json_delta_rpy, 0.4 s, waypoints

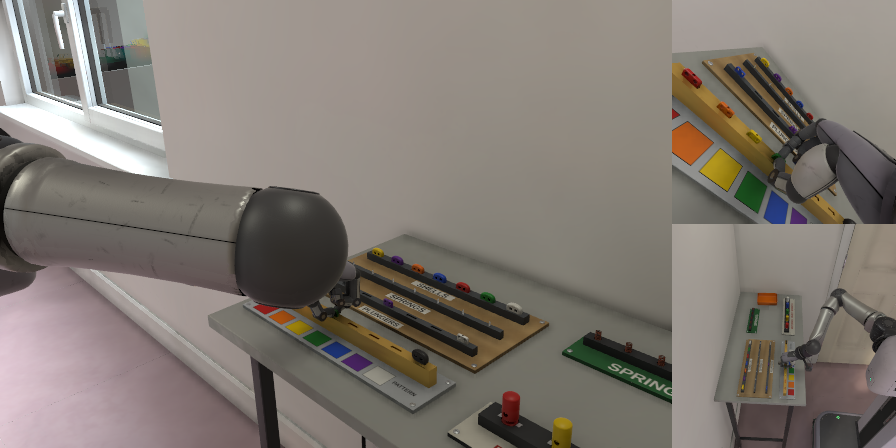R 464 -122 809, 10 0 -99, 99 -4 10, 0, tips 15 32 91, 16 45 92, 5 37 56, -8 35 50. Base. Camera 8 -771 1265, 54 75 -38, 80 -60 -5

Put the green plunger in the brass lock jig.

{"arm": {"position": {"x": 0.2, "y": 0.0, "z": -0.1}, "rotation": {"roll": 0.4, "pitch": 0.2, "yaw": -0.1}, "grip": 0.05, "thumb": {"thumb_x": 0.0, "thumb_y": -4.8, "thumb_z": 0.0}, "index": {"index_x": -1.0, "index_y": 6.0, "index_z": -0.2}, "middle": {"middle_x": 0.0, "middle_y": 0.0, "middle_z": 0.9}, "ring": {"ring_x": 0.0, "ring_y": -0.5, "ring_z": 1.0}}, "base": {"forward": -0.4, "left": -0.3, "turn_left": 0.0}}
